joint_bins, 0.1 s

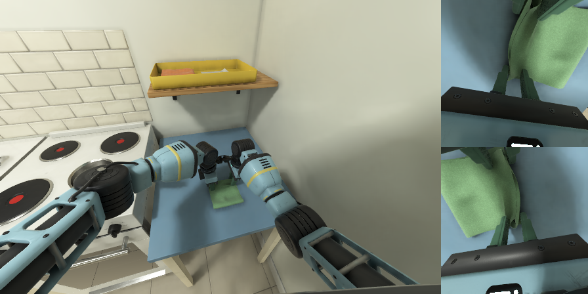R joints 63 -5 -21 57 20 -97 -81, 587 -81 824, 2 15 -99, 98 21 5, 24. L joints 91 3 -95 53 82 -72 -28, 566 17 821, 0 -7 -100, -98 -20 1, 24. Torso joints 473. Base. Head -3 40. Camera 153 -4 1403, 76 -4 -64, -5 -100 0

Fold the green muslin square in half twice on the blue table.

129 128 128 125 128 129 128 68 128 127 128 125 128 128 126 70 128 128 128 128 128 128
